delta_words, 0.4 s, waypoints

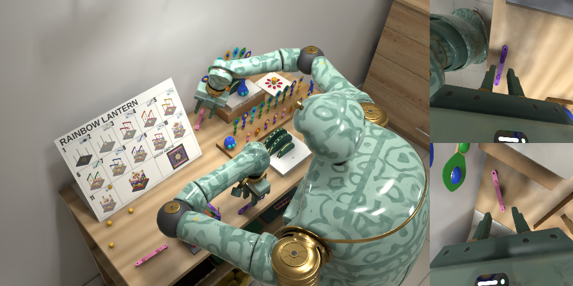R -39 1088 1085, -31 95 5, 94 31 -17, 44. L 113 1120 733, 0 100 0, -63 0 78, 26. Base. Camera 1166, 0 76 65, 100 0 0

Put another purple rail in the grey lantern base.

R right 0 L down 30 near 1 tipaway 0 B500500500
